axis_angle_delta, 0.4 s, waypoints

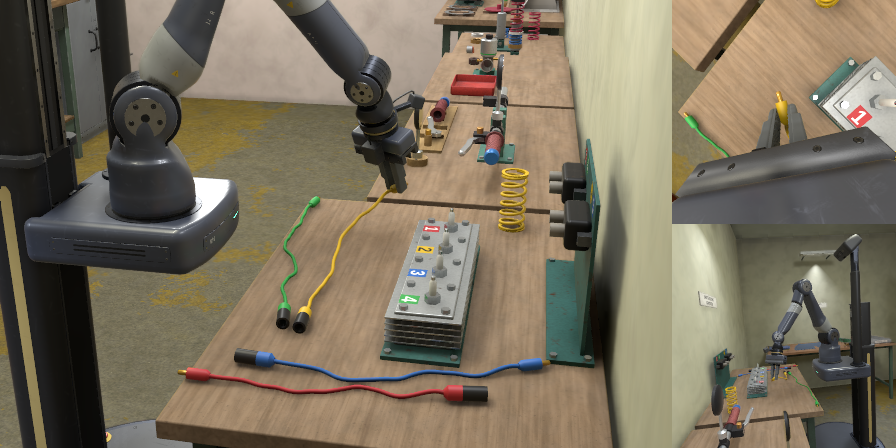R 449 212 111, 19 32 -93, 87 -50 0, 14. Base. Camera 673 -1360 659, -20 91 -37, 98 21 0

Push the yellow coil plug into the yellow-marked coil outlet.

position: -0.7 -12.2 7.2; rotation: 0.00 0.01 -1.00 18.7; gripper: 0.0
base: 0.0 0.0 0.0
